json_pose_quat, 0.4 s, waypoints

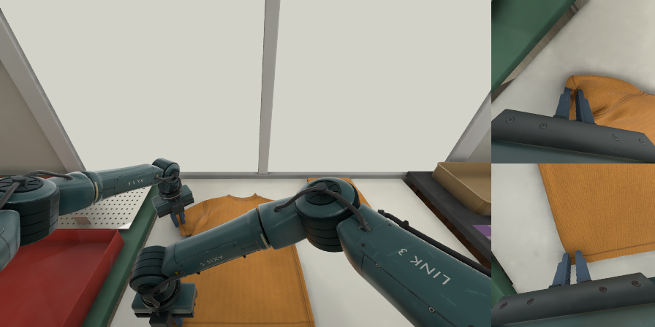R 311 158 795, 0 1 -100, 0 -100 -1, 11. L 589 218 794, 0 -1 -100, 58 -81 1, 11. Base. Head 0 35. Camera 116 0 1358, 82 0 -57, 0 -100 0
{"right": {"position": [0.311, 0.158, 0.795], "rotation": [0.006, -1.000, 0.000, 0.001], "gripper": 0.011}, "left": {"position": [0.589, 0.218, 0.794], "rotation": [0.004, 0.952, 0.306, -0.001], "gripper": 0.011}, "base": [0.000, 0.000, 0.000], "head": [-0.001, 0.611]}

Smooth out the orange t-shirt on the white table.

{"right": {"position": [0.312, 0.152, 0.793], "gripper": 0.008}, "left": {"position": [0.591, 0.213, 0.791], "rotation": [0.002, 0.952, 0.306, -0.003], "gripper": 0.007}}
